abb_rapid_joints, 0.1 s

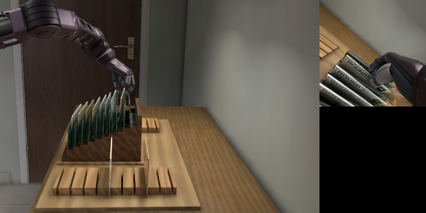R joints 112 10 -114 88 -107 66 -92, 575 42 221, 2 0 -100, 100 -5 2, 8, tips 12 29 104, 20 50 105, 5 50 105, -8 34 51, -18 34 46. Torso joints 652. Base. Camera 574 -1237 521, 10 96 -26, 100 -9 4
MoveAbsJ [111.7,10.3,-113.9,88.1,-107.1,65.7,-92.3], vmax, fine, tool0;
g_MoveTo 7.9;
Set_thumb [12.3,29.2,104.5];
Set_index [20.3,49.8,105.1];
Set_middle [5.4,49.8,105.5];
Set_ring [-8.2,33.7,51.5];
Set_little [-18.1,33.6,46.5];
Set_torso [652.4];
Set_base [0.0,0.0,0.0];

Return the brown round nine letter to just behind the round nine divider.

MoveAbsJ [113.8,11.7,-112.6,88.0,-104.7,66.7,-95.1], vmax, fine, tool0;
g_MoveTo 8.2;
Set_thumb [12.3,29.3,104.5];
Set_index [20.3,49.2,105.1];
Set_middle [5.4,49.9,105.6];
Set_ring [-8.2,33.7,53.8];
Set_little [-17.6,32.6,48.5];
Set_base [0.0,0.1,0.0];
